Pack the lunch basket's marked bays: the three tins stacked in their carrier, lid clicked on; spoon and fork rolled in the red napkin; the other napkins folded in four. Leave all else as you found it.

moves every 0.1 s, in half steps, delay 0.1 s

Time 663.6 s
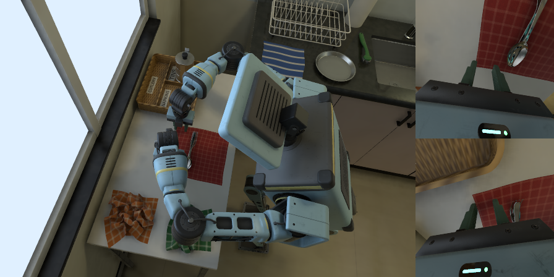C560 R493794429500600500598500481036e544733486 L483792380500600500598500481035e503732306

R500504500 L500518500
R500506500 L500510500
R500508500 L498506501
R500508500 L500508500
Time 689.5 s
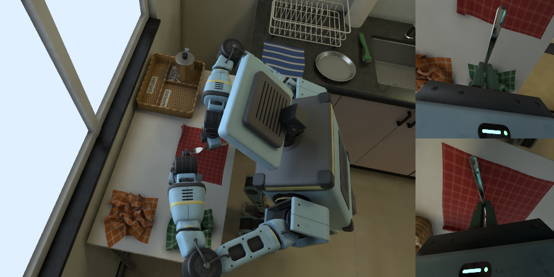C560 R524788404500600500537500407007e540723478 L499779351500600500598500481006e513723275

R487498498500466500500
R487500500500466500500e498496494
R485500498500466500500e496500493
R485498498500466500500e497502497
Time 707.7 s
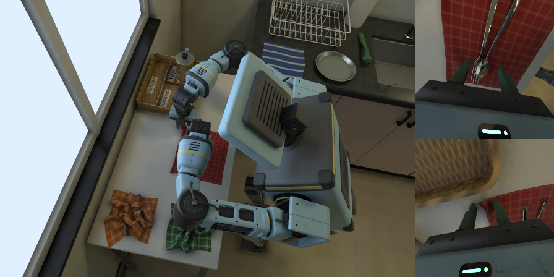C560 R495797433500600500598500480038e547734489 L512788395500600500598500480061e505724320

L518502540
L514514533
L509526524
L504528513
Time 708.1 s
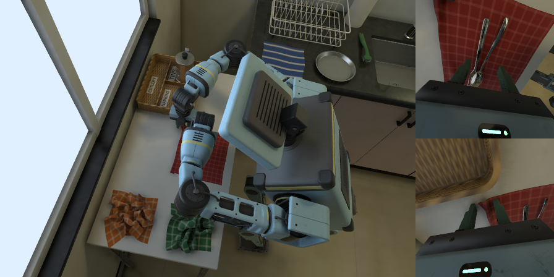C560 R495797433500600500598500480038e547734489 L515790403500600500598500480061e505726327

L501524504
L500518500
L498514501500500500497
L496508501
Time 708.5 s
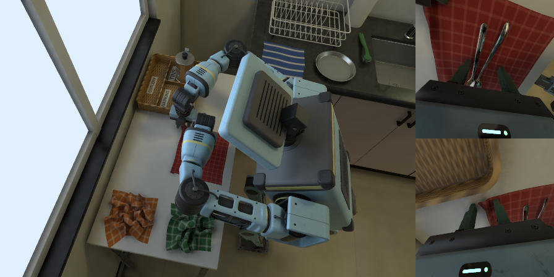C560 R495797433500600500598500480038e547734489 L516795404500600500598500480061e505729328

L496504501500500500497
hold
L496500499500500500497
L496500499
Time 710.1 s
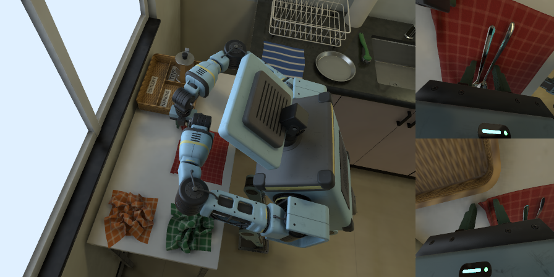C560 R495797433500600500598500480038e547734489 L513796404500600500598500480035e505728328

R498504501 L498500501500500500497
hold
L500500500500500500497
hold
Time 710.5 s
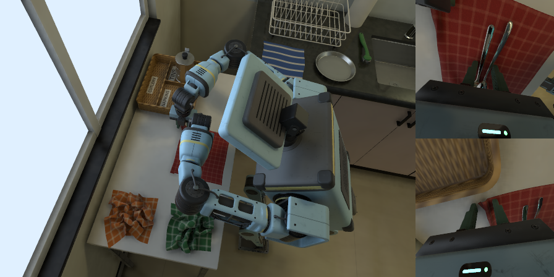C560 R495797433500600500598500481035e547733489 L512796404500600500598500480029e505728329

L500500500500500500497
hold
L500500500500500500497
hold
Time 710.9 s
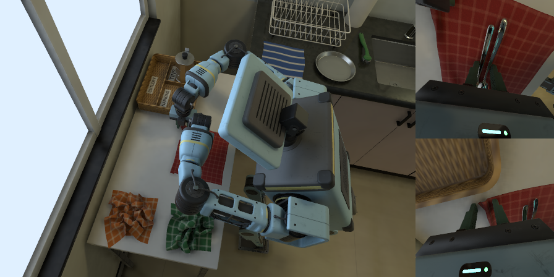C560 R495797433500600500598500481035e547733489 L512796404500600500598500480023e505728328

L498500501500500500497
hold
hold
L500500500500500500514
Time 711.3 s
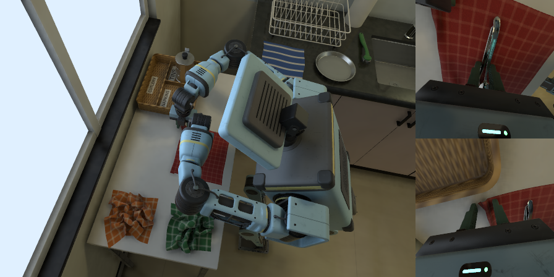C560 R495797433500600500598500481035e547733489 L512796404500600500598500480020e505728328

hold
hold
hold
hold
L500488500
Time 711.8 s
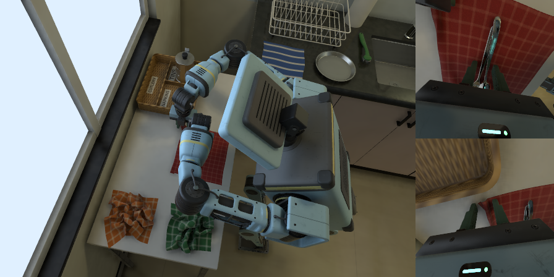C560 R495797433500600500598500481035e547733489 L512795404500600500598500480034e505728328

L500472500
L497456497
L494448493
L478460482
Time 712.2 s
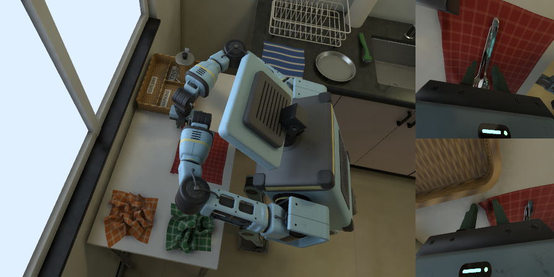C560 R495797433500600499598500481035e547733489 L512789404500600500598500480034e506724327

L463482467
L455496459
L454500457
L452502458
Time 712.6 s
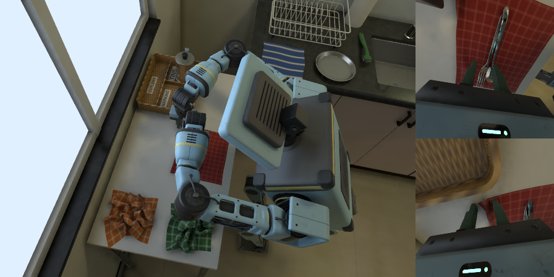C560 R495797433500600500598500481035e547733489 L504784397500600500598500480034e504724319

L454502457e498500457
L454502457e499498461
L455502459
L453504460
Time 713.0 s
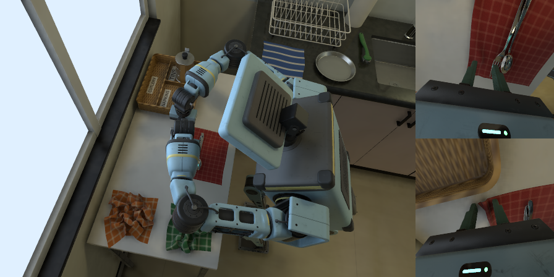C560 R495797433500600500598500481035e547733489 L494785388500600500598500480034e504724310

L454508457
L463522467
L477540478
L488542489
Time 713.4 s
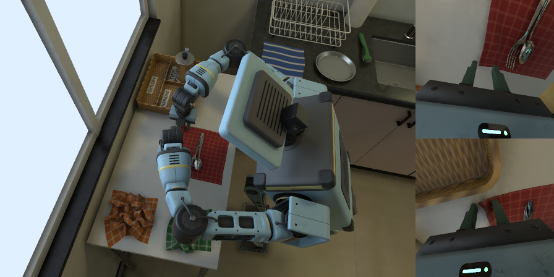C560 R495797433500600500598500481035e547733489 L486788380501600500598499480034e504728305

L495532497
L498520501e500500500
L500512500e500500500
L501508502e500502500
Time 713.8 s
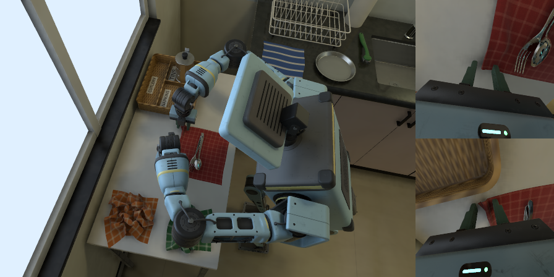C560 R495797433500600500598500481035e547733489 L485794379500600500598500480034e503730304

L500510500
L500510500
L500506500
hold
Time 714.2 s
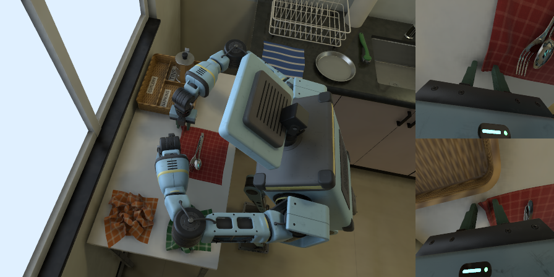C560 R495797433500600500598500481035e547733489 L485796379500600500598500480034e503731305

hold
hold
R502504499500500500495 L502502501500500500493
R506504498500500500487 L506502500501500502486
R508504500 L508502498
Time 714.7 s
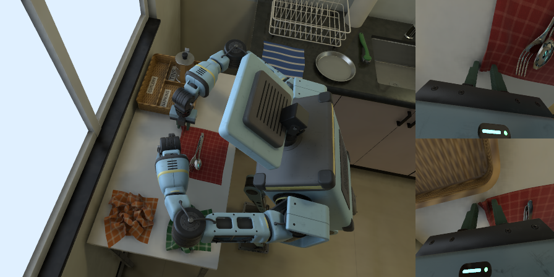C560 R496797433500600500598499481022e547733489 L486796379500600500598500480020e503731304

R508504500501500502492 L506502498500500500493
R510504499 L506502498
R510504499500500500495 L506502498500500500496
R510504499 L508502498
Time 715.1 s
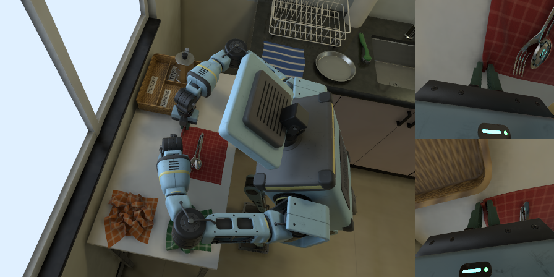C560 R498797433500600500598500481007e548733490 L487796378500600500598500480008e503731304

R508504498500500500495 L508502498
R506504498
R506504498 L502502499
hold
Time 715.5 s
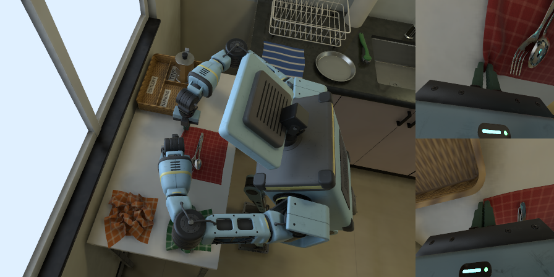C560 R499797432499600500598500481002e548733491 L488796378500600500598500480008e503731303

R502504501
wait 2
R502498499501500502500 L502496499501500502500
R504492499502500506500 L504490499502500506500
R504484499503500510500 L506484500503500510500
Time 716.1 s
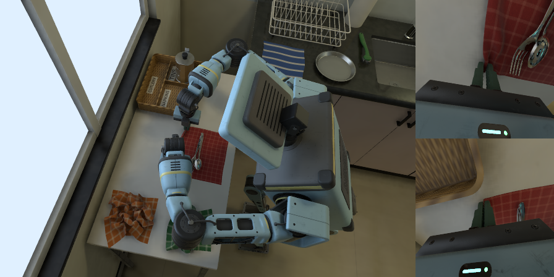C560 R499796432498600500598502481002e549733491 L489796378499600500598501480008e504730302

R506478498502500512500 L508480500503500512500
R508478498502500512500 L508478500503500516500
R510480497502500514500 L510480497503500516500
R512482497503500516500 L513482496503500516500
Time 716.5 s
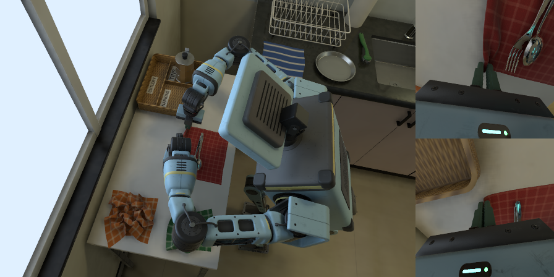C560 R501792432490599502598510481002e551730493 L490791378488599502597512480008e504726300

R514482498503500518500 L513484496505500515500
R514484498503500518500 L516484497503500518500e506476492
R516486497503500516500 L518488497503498518495
R518490497505500515500 L518490497503500516500
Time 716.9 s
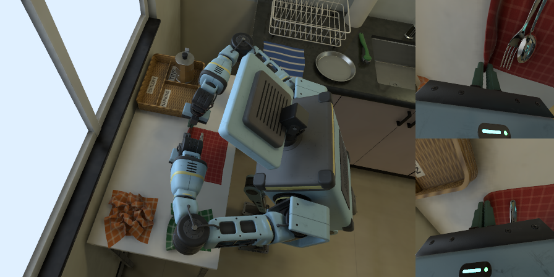C560 R504788431477597504595523481002e554728496 L493788377476597505595524481008e506722298

R518492497505500517500 L518494497503500516500
R518496497505500517500 L520494496503500516500
R518496497503500518500e507494504 L522496496503500516500
R520496496503500516500e508494506 L522498496503500516500
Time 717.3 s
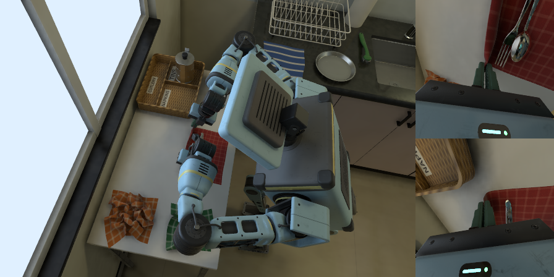C560 R508787430465593507592536482002e556727497 L498786376464593507591536482005e506720298

R520498496503500516500e505498503 L520498496503500516500
R520502496504500513500e504498505 L519500494503500516500
R520502496504500513500 L520502496504500513500e502490508
R520504496503500512500 L522506496502500512500e500492513
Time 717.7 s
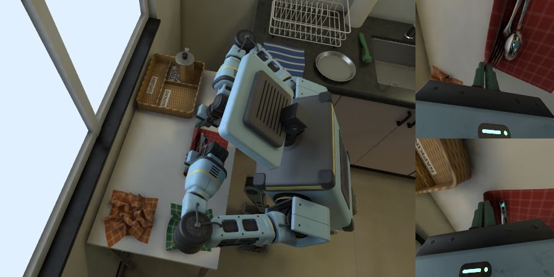C560 R512787430455589509587546483002e557727498 L502786375453588509586547483005e506718299

R520502496502500512500 L520502496502500514500
R516504497501500510500 L516504497503500510500
R510502499500500508500 L512502498502500506500
R504500499
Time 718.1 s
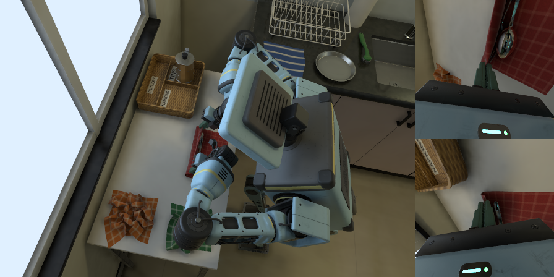C560 R516787429447584510583554484002e557728498 L506787375446584511582555484003e506718301

L502500499501500502500
hold
R500500500
hold
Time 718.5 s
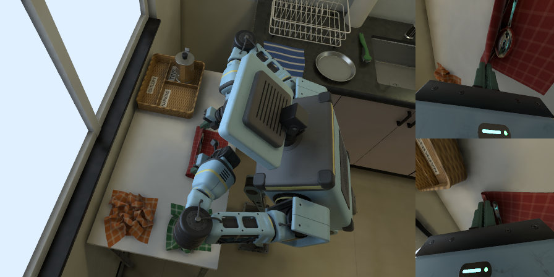C560 R516787429446584510582554484002e557728498 L506787375445583511581556484003e506718301

hold
R504502499499500498500 L500502500501500502500
R506504498501500496500 L502504499501500504500
R508504500500500492500 L506504498500500506500
R510506499498500492500 L506504498500500506500
R512506498498500492500 L508506500502500508500
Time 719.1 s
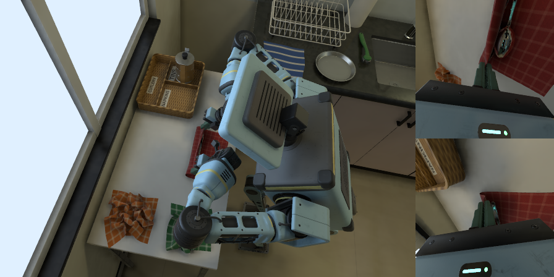C560 R517788429450586510584551483002e557728498 L507788374442581511579559484003e506718303

R513506496499500490500 L506506500502500508500
R510504497500500492500 L504504499502500506500
R506504498499500496500 L504502499
L502502499501500502500
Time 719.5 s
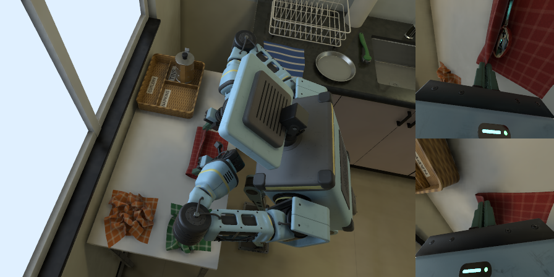C560 R520789428455589509587546483002e557728498 L508789374439578513577562485003e505719305

L500500500
hold
hold
hold
R496498501499500498511 L496496501500500500510
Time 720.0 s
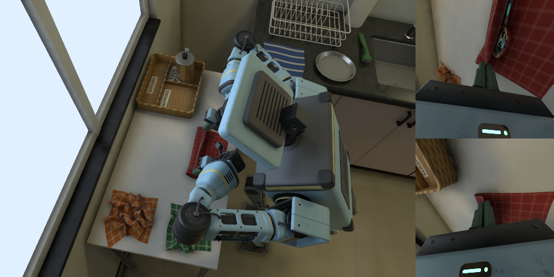C560 R520789428455589509587546483002e557728498 L508789374438578513576563485003e505719305

R490494503499500498524 L492494502500500500523
R486492502 L490492501
R490494501 L490492501
R500494500499500496500 L500492500498500494500
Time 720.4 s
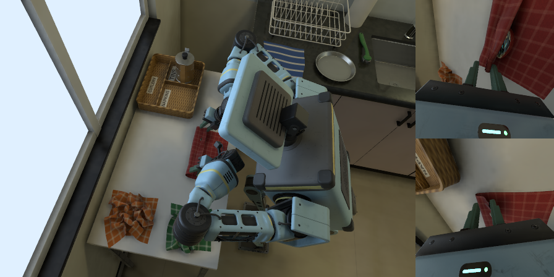C560 R518788428456589509588545483026e557728498 L507787374438578513576563485026e506718304

R510492499498500492500 L512492497496500487503
R516490499498500488500 L521490494496500480500
R521488500497500484504 L527490492495500476500
R525486499496500480500 L527488492495500475500
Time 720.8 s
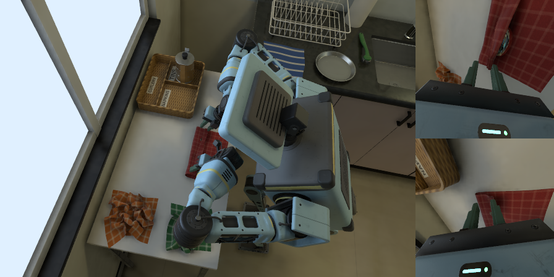C560 R520786428462592507591539482027e558726499 L510785374447584511583554484029e506717301

R524486497496500480500 L525486493495500475500e505490482
R522486498496500480500 L522486491494500473500e506492484
R522486498496500478500 L521488492494500473500e503498482
R520484498496500478500 L517488493496500474500e503502482
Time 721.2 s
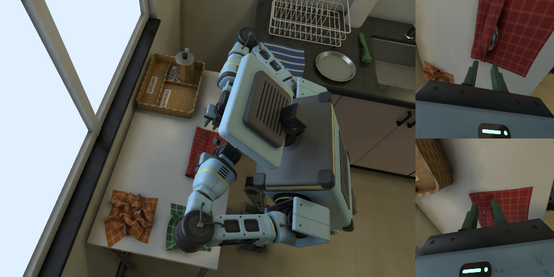C560 R526783428476597504595524481030e559724499 L515782372465593507592536482029e507716297

R518484499496500478500 L517488493496500474500e503500482
R516488497497500482500 L513488496496500480500
R512494498498500488500 L510492497496500487500
R506496500 L506496498498500492500
